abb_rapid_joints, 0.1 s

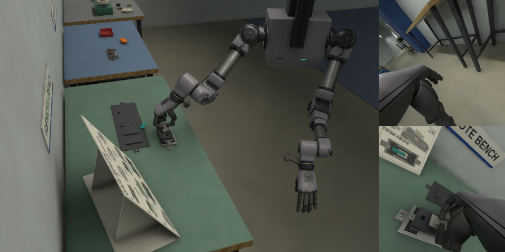R joints 33 32 89 -4 -108 59, 514 -569 846, -2 3 -100, 24 -97 -3, 2, tips 16 33 108, 22 56 110, 5 45 64, -12 42 57, -27 39 53. L joints 27 -14 65 163 55 -172, 623 27 596, 0 0 -100, -100 -1 0, 96, tips 15 12 123, 26 -105 124, 5 -106 125, -16 -106 122, -40 -102 103. Torso joints 277. Base. Camera 1681 -324 1673, -82 -10 -57, -12 99 0
T_ROB_R: MoveAbsJ [32.5,32.4,89.3,-4.2,-108.5,59.4], vmax, fine, tool0;
T_ROB_R: g_MoveTo 2.2;
T_ROB_R: Set_thumb [15.5,33.4,108.3];
T_ROB_R: Set_index [21.7,56.4,110.1];
T_ROB_R: Set_middle [5.0,44.7,64.3];
T_ROB_R: Set_ring [-11.7,41.9,57.2];
T_ROB_R: Set_little [-27.5,39.1,52.5];
T_ROB_L: MoveAbsJ [26.7,-13.8,64.7,163.1,55.2,-172.5], vmax, fine, tool0;
T_ROB_L: g_MoveTo 96.0;
T_ROB_L: Set_thumb [15.0,12.0,123.1];
T_ROB_L: Set_index [25.9,-105.4,124.4];
T_ROB_L: Set_middle [5.0,-106.2,125.3];
T_ROB_L: Set_ring [-16.1,-106.3,121.7];
T_ROB_L: Set_little [-39.7,-102.0,103.2];
Set_torso [277.4];
Set_base [0.0,0.0,0.0];

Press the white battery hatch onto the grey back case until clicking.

T_ROB_R: MoveAbsJ [31.9,32.5,89.9,-4.6,-107.9,59.1], vmax, fine, tool0;
T_ROB_R: g_MoveTo 0.0;
T_ROB_R: Set_thumb [17.1,38.2,105.9];
T_ROB_R: Set_index [21.7,51.3,107.1];
T_ROB_R: Set_middle [5.0,44.7,64.2];
T_ROB_R: Set_ring [-11.5,41.6,57.5];
T_ROB_R: Set_little [-27.2,38.6,53.0];
T_ROB_L: MoveAbsJ [26.6,-13.8,64.8,163.2,55.3,-172.5], vmax, fine, tool0;
Set_base [0.1,0.0,0.0];
